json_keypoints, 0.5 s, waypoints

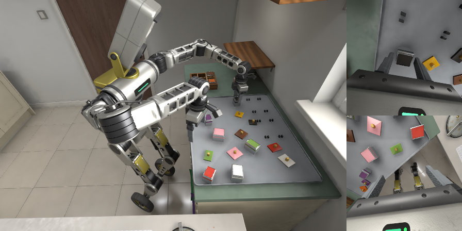R 402 -44 208, 0 0 -100, 0 -100 0, 110. L 467 434 53, 0 0 -100, 57 -82 0, 54. Base. Camera 599 -512 753, -41 62 -67, 87 49 -8
{"right": {"points": [401.6, -44.3, 327.8, 401.6, 20.7, 207.8, 401.6, -109.3, 207.8]}, "left": {"points": [467.6, 433.5, 172.9, 488.6, 403.0, 52.8, 446.1, 464.2, 53.0]}, "base": [0.0, 0.0, 0.000]}

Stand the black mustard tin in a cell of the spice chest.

{"right": {"points": [401.5, -44.4, 327.8, 401.5, 20.6, 207.8, 401.5, -109.4, 207.8]}, "left": {"points": [467.2, 433.8, 169.5, 476.8, 419.8, 49.4, 457.2, 448.1, 49.5]}}
